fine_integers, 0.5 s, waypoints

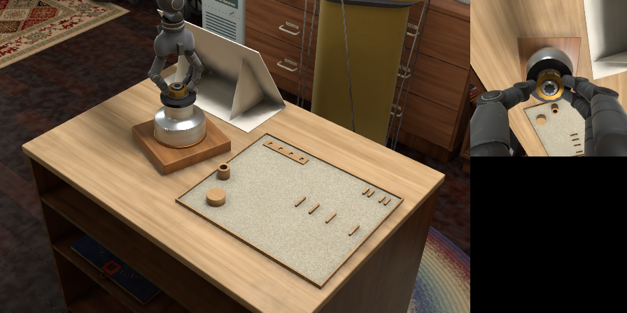R 631 -490 209, -1 0 -100, -65 76 0, 45, tips 0 -34 176, 15 34 178, -15 34 178. Base. Camera 2101 -9 1175, -77 -16 -62, -21 98 0
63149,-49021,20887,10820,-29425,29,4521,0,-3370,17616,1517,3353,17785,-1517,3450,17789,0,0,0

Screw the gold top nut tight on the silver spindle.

63006,-48983,20902,-4260,-31112,129,3027,0,-1706,17135,1517,2136,17449,-1517,2107,17488,-2,7,7
